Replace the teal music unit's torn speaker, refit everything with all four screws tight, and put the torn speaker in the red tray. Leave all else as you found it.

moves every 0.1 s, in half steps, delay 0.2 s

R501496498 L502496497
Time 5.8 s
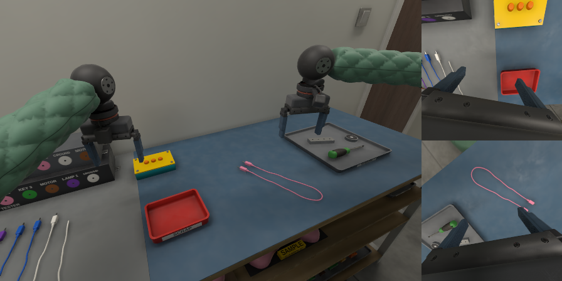C531 R567581388500600500401500490110e693540384 L431583361500600500599500510110e406563242

hold
R500498500502500501500
R498500506503498505500
R494500511505496509500
R491500518507496511500 L503496500
R487500523510494513500e499508502
R483498528513492516500e502508501
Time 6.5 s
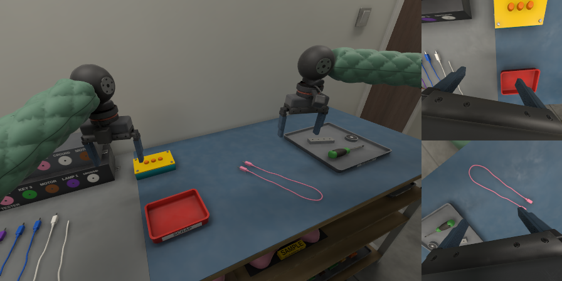C531 R566581390497600502401497489110e694541384 L431583361500600500599500510110e406563242

R479496532515490520500e504510501
R477496538518490522500
R475494544520488523500
R473488550524486524500e509520502
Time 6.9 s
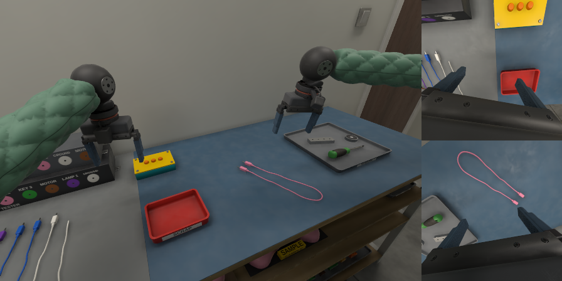C531 R562581396486599510402488482110e696542384 L431583361500600500599500510110e406563242

R472482554528484525500e510516500
R472476554533482526500e513520500
R471472556536480529500e516524500
R474466558540478530500e518530499
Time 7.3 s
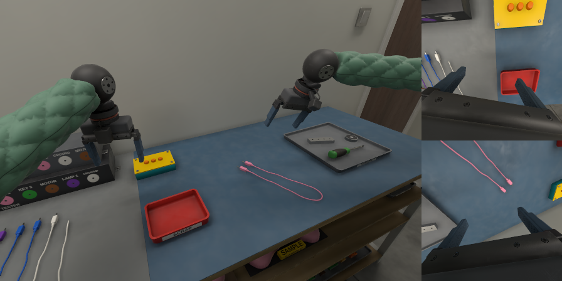C531 R556579406468592523408475470110e699545383 L431583361500600500599500510110e406562242

R475458560544474528500e521532499
R478450557548472526500e520528498
R482442552553474524500e520528498
R485438544557472525500e524530496
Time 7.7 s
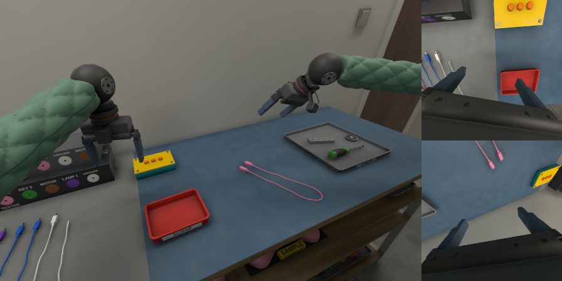C531 R550573418446575539420469448110e704550383 L431583361500600500599500510110e406563242

R488432537561470523500e524534496
R495428529566470520500e528534494
R499426517570470518500e525536494
R505428504573468515500e526534493
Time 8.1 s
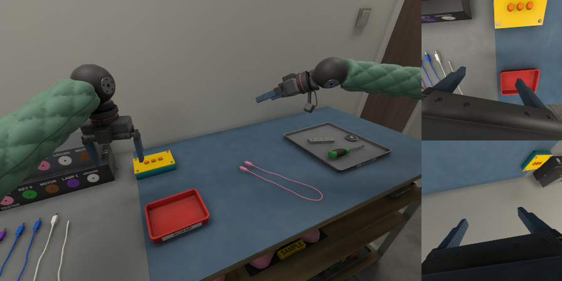C531 R546561428426546550438483423110e710554381 L431583361500600500599500510110e406563242

R512430492577468513500e527534491
R515436478581468511500e525534492
R519444467581470508500e526528490
R521450455586470505500
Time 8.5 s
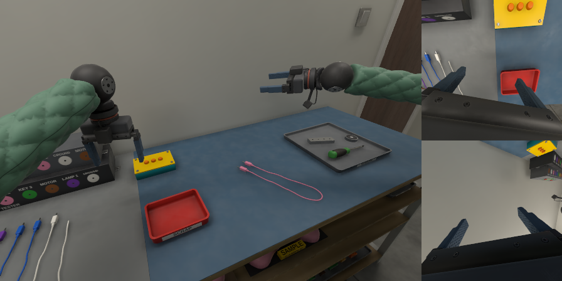C531 R547547430412512546457522412110e717560379 L431583361500600500599500510110e406563242

R526460449588470501500
R526470442594470498500
R529482441595472496500
R531496438597472493500e513508493
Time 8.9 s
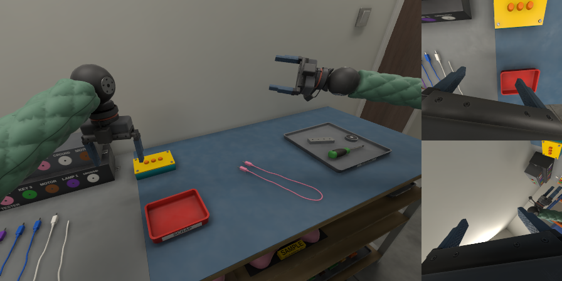C531 R551537422404486524473570433110e724564376 L431583361500600500599500510110e406563242

R535512441598470489500e509506495
R536528449596472485500e509504495
R541544458591472483500e509502495
R546558465590470480500e509500495
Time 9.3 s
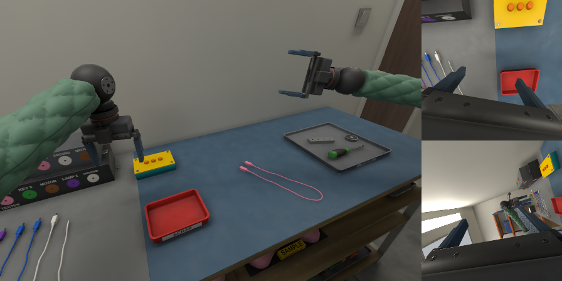C531 R557536410401485493486599491110e729565373 L431583361500600500599500510110e406563242

R552566477587470477500e509498495
R560578489582470474500e505502497
R566582501576470471500e505502497
R571582511571468469500e505498497
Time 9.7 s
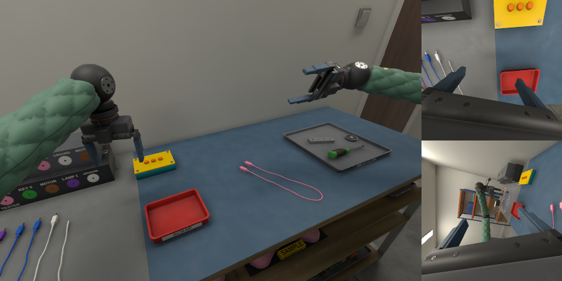C531 R566548403405511471494586551110e733565371 L431583361500600500599500510110e406563242

R578582521566468466500e505498497
R584578529561470465500e505498497
R589574535556472462500e505498497
R591564540548474462500e500502500
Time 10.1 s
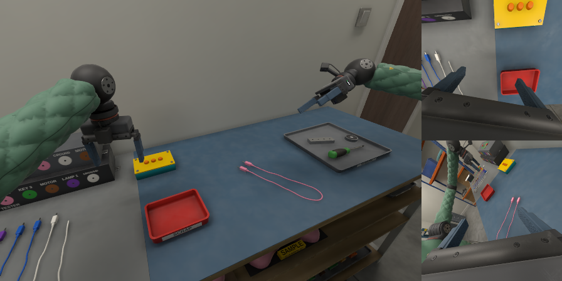C531 R580566406419547466493550586110e736564369 L431583361500600500599500510110e406563242

R595556545545474459500e500500500
R595546545538476462500e500500500
R596538543533480462500e500500500
R593530541529482464500e500502500
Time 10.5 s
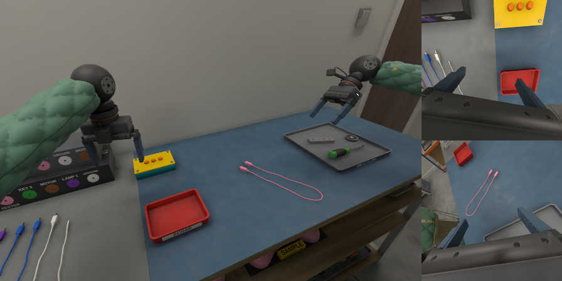C531 R596579413438574474485521596110e739564367 L431583361500600500599500510110e406563242

R588522540526484464500e500500500
R581514534519486467500e495498503
R576508530517488470500e495496503
R571504526515488471500e500498500
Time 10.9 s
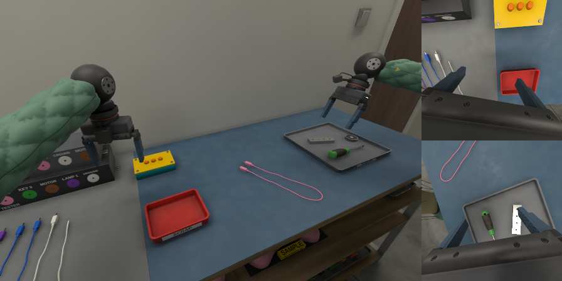C531 R618588424466593488472503596110e741564365 L431583361500600500599500510110e406563242

R564502523513492474500e499504502
R555498518507494478500e493504505
R546498513505494481500e493502505
R538498510504496485500e493502505
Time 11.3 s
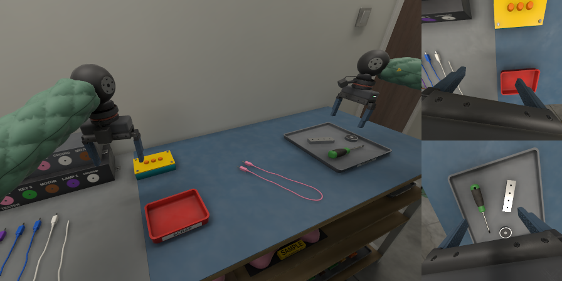C531 R631590430485599495465499594110e743563364 L431583361500600500599500510110e406563242

R529496508504498488500e493500505
R520496503503498492500e493502505
R512496502
hold
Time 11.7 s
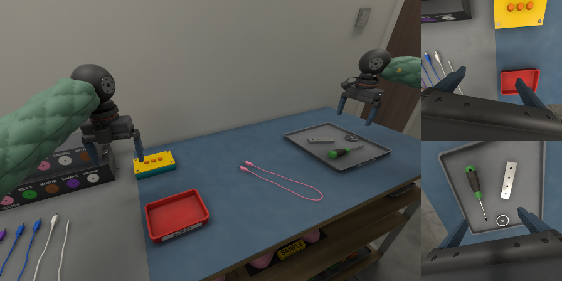C531 R640590433497600499462500592110e743563364 L431583361500600500599500510110e406563242

hold
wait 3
R502496497
R504494495
hold
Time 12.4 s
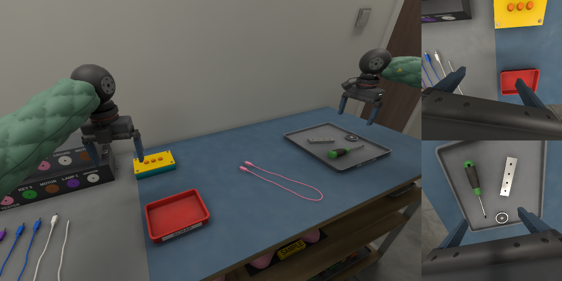C531 R642590433500600500461500592110e743563364 L431583361500600500599500510110e406563242

hold
R501498498
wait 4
R489514481500500500460 L528492507502516497460
R477530464500500500460 L556488516503532492460e502476530
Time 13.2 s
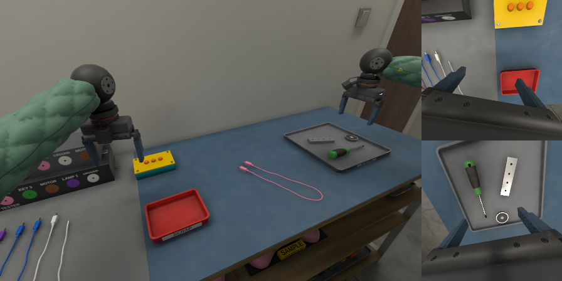C531 R642589433500600500461500592110e744563364 L431583361500600500599500510110e406563242

R467544451500500500460 L582484525503546490460e503468544
R464548446500500500460 L594482529504552488462e505460548
R463546447500500500475 L605480535507558488500e507452552
R469540452 L615478538511564486500e511448560
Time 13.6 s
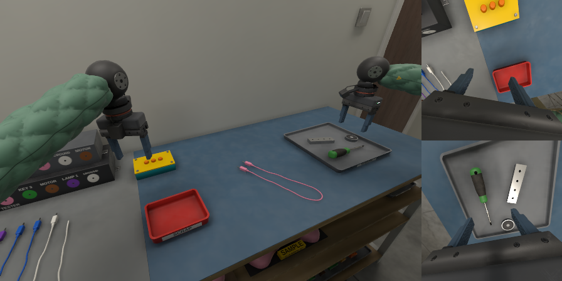C531 R637596426500600500461500592072e744565364 L443581365506600501599495486068e407560246

R481522469 L622478539514568486500e514444562
R494508485 L621476538517568485500e517446565
L620474539517568485500e519448569
L621476540518568487500e521452573
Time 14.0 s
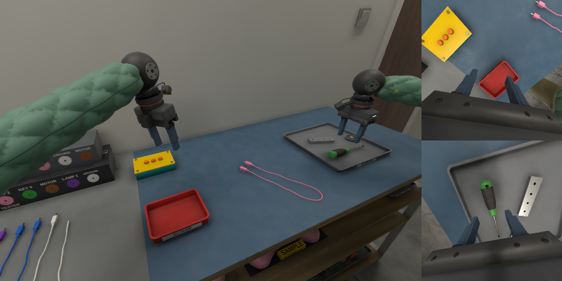C531 R631604418500600500461500592058e743569364 L467577373516599504581489442062e408550256

L624476540521568486500e524456576
L624476540524568486500e525460574
R501498498 L621476538526566487500e529464576
L622474539528566487500e532468582
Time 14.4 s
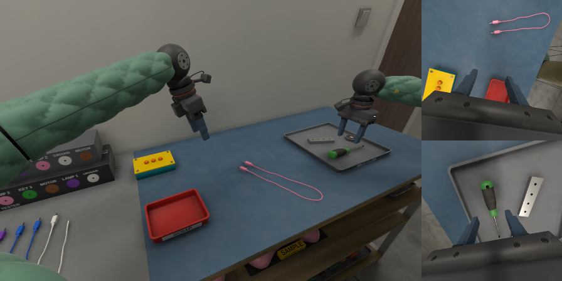C531 R631604418500600500461500592058e743569364 L492573382528596506543493410062e412540269

L622476539530566488500e535472584
L618476541532564489500e538476584
L621474540534562489500e541482586
L624476540536562490500e543488591
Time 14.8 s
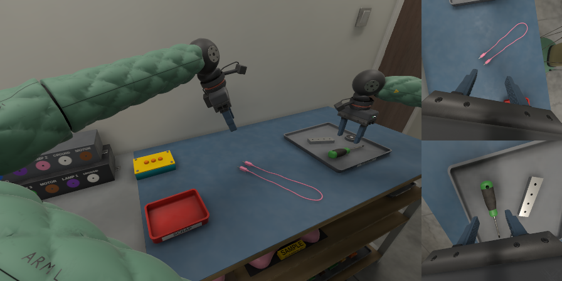C531 R631604418500600500461500592058e743569364 L516569391539592509497511401062e418533284

L621476540536560490500e544496592
L618476541539560490500e549498590
L621474540542560490500e551502590
L622474539543558491500e554506592
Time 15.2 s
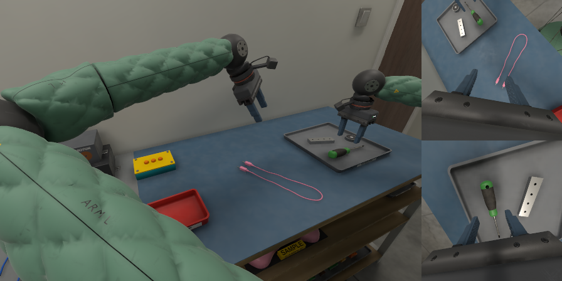C531 R631604418500600500461500592058e743569364 L541565400549586511457535417062e426530301

L618476538543554491500e556514590
L617476539545554492500e560514589
L597480532539544493500e554518576
L577482526532534495500e545518562
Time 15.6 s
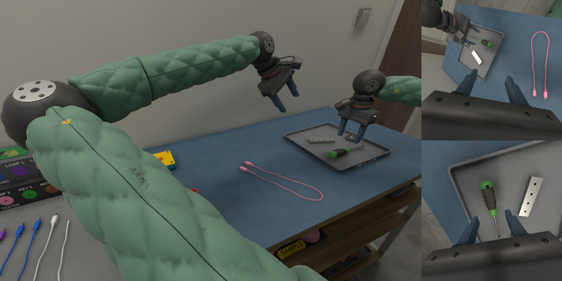C531 R631604418500600500461500592058e743569364 L566561409560579513432558455062e436530318

L546488513521520496500e529518541
L520492503e517512524
L501494498501502498500e507508511
hold
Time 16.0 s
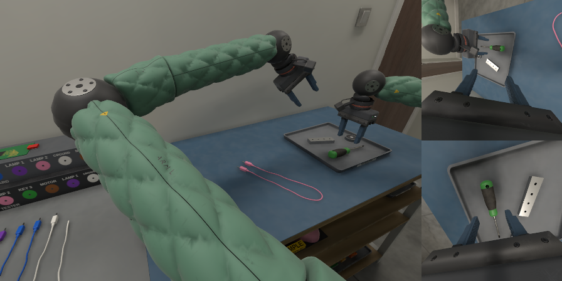C531 R631604418500600500461500592058e743569364 L580558414565575515427566483062e445532329

hold
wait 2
L500496497
R498498499 L498494496
hold
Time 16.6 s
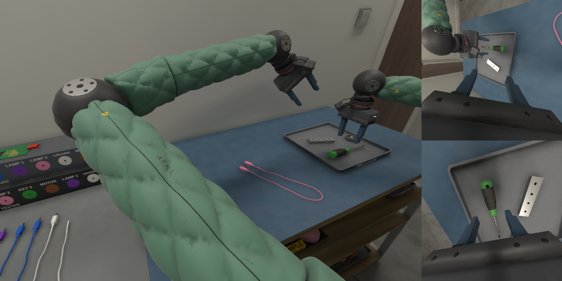C531 R631604418500600500461500592058e743569364 L580558414565575514427567483062e445532330

hold
R500496497
hold
hold
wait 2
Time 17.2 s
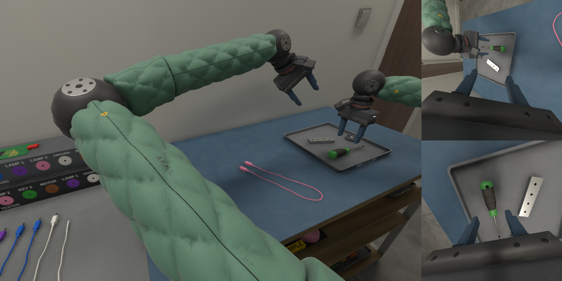C531 R631604418500600500461500592058e743569364 L580557414565575514427567483062e445532329

hold
R509518502
R518540507
R521558506
R518560507
R510554503
R504546501
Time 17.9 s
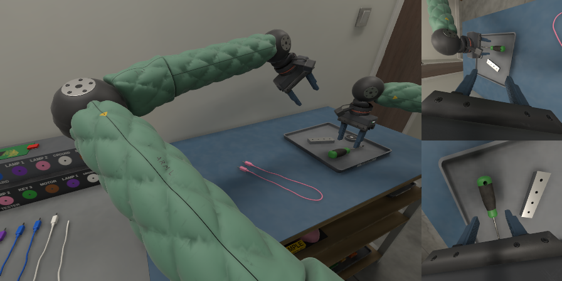C531 R634611419500600500461500592058e745573363 L580557414565575514427567483062e445532329

R500526497
hold
hold
R498496499500500500460
